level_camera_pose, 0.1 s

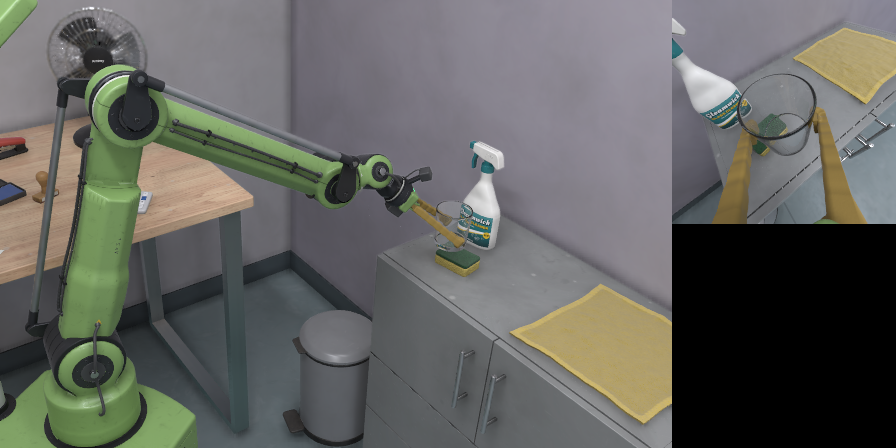R 296 857 1410, 78 62 11, 14 -1 -99, 84. Camera 1796, 2 52 86, 100 -3 0
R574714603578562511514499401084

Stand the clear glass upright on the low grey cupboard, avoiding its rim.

R585717595578562509512499401065
